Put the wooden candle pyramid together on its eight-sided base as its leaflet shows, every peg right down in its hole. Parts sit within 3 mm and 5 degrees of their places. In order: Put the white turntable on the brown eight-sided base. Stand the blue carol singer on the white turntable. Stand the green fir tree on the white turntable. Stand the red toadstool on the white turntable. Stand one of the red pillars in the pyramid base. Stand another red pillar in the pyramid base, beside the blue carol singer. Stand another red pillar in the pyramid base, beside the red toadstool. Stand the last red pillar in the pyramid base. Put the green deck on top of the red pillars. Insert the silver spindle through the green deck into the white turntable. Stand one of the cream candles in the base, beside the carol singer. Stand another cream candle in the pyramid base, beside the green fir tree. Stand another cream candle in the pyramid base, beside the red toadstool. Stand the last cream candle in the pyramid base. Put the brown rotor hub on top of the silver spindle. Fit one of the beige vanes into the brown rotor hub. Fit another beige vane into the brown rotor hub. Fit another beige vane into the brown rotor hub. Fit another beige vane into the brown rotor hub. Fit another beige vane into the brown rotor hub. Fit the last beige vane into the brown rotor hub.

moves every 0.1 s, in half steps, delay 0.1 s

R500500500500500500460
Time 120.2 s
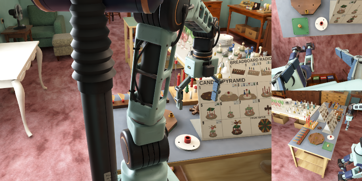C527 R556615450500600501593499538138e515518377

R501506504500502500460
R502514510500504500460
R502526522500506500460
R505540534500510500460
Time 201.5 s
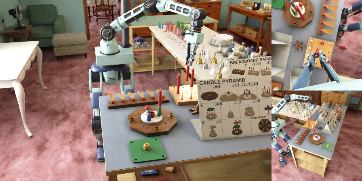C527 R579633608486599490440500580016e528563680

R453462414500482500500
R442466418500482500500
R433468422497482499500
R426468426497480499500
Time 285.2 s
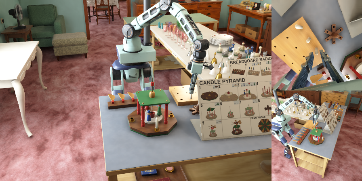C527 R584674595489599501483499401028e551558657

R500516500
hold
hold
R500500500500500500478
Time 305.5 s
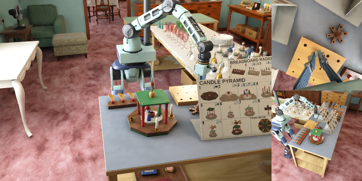C527 R599676598501600499436500423012e555561659

R466456497500498500500
R437464495500496500500
R409472492502494499500
R389478492503492501500
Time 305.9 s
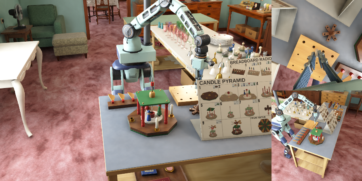C527 R594668598501600499437500423012e550553661

R383482492501492502500e448456501
R380484491501490502500e449460503
R380486489501488502500
R383486486501486502500
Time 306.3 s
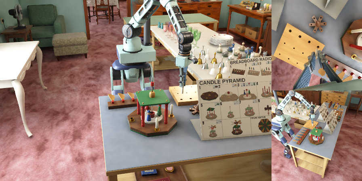C527 R566663595501600499442500418012e537542661

R382484480501484502500
R383484477501484502500
R386484473501484502500
R388482468500482500500
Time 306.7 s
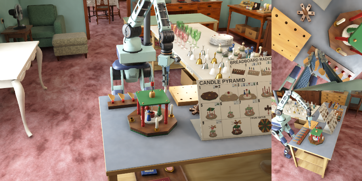C527 R540660591501600500452500412012e524536659

R388482464500480500500e455496482
R390482458501480502500
R392482453501478502500
R394482448500478500500
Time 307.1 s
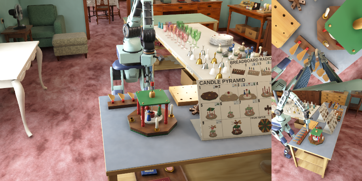C527 R515656583501600500466500406012e513535654

R398488437498478501500
R413496425498478501500
R439510406498480501500
R466522393498480501500
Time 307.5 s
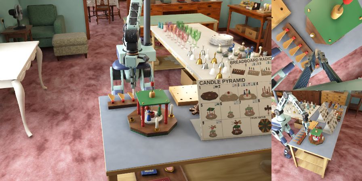C527 R493653570501600500483500402012e503540645

R498536392498482501500e497588423
R519544398498484501500
R525548417498488501500
R519546439496492500500
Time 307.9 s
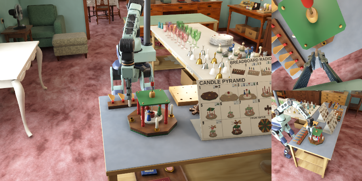C527 R490659547500600501496501400012e500559627

R512536467
R507524486497498499500
R504512494
R501506497
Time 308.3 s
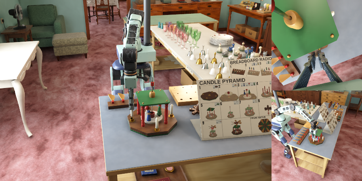C527 R493667538500600500501500400012e499571621

R502502499
hold
hold
hold
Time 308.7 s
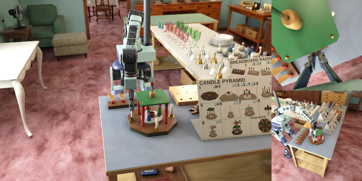C527 R493668538500600500501500400012e499571621

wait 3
R498502501
R495504498
R495508498
R497510499
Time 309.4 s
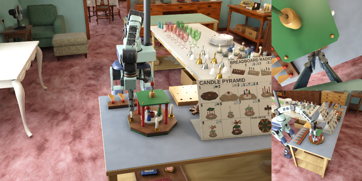C527 R492669537500600500501500400012e499572621

R500512500
R500512500
R500512500
R500512500
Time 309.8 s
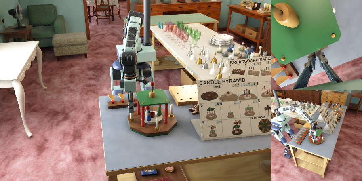C527 R492671537500600500501500400012e499573620

R500510500
R500510500
R500510500
R500508500
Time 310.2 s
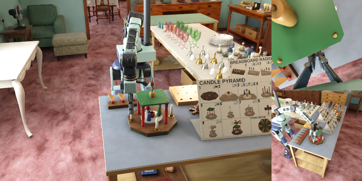C527 R492673537500600500501500400012e499574620

hold
hold
R500502500500500500516
hold
hold
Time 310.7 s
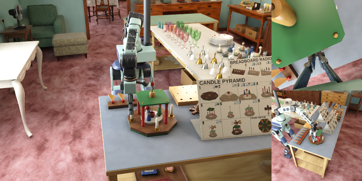C527 R492674537500600500501500400016e499574619

hold
hold
hold
R500494500
R500482500
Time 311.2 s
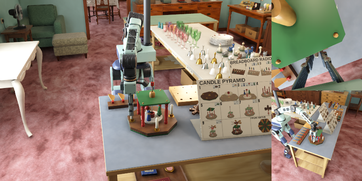C527 R492674537500600500501500400028e499574619

R500466500
R500452500
R500436500
R502418504
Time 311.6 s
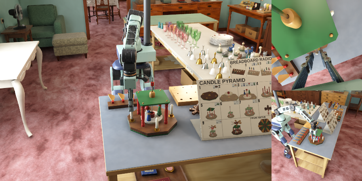C527 R492666537500600500501500400028e499571621

R506406515502502499512
R515402529
R524414546500502500500e523428547
R535436570500504500500
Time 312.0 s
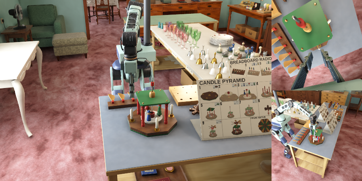C527 R494646542501600500500500400041e499561626

R548462584502506499500
R562482587502508499500
R576498578501510497500
R586504567503512497500
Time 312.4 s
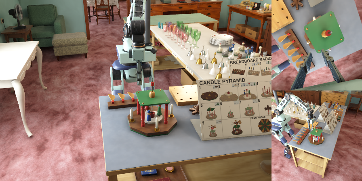C527 R506638560502600499494499400040e505543642

R591508554503512497500
R598512545500514496500
R602514538500518496500
R606518532502520495500
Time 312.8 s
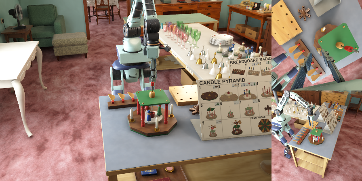C527 R527641571505600499484499401040e512537651

R605522520499520494500e545508509
R604528513499520494500
R605534506498522495500
R601538495497522493500
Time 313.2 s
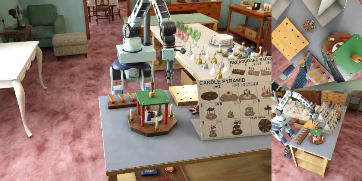C527 R551646576508600498468500405040e522538654

R599542487497522493500
R598548484497522493500
R594554481496520495500
R586560478496518495500
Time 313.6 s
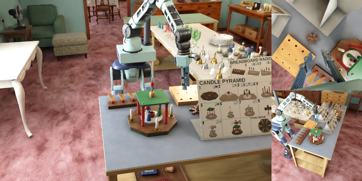C527 R573656573512599494453500412040e532547650

R574564481496514495500
R556564484496510495500
R537554490496508495500
R517540495
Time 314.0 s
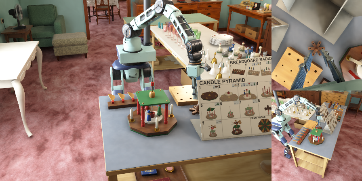C527 R588670569514599491444500417040e542560646

R505524498e510516498
R501512497
R499504498500500500500
hold
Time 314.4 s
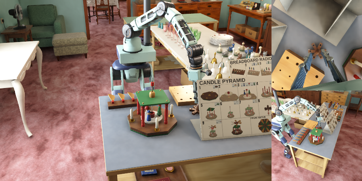C527 R589674569514598490443500418040e545564645

R500500500
hold
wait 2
R500512500
R502526499
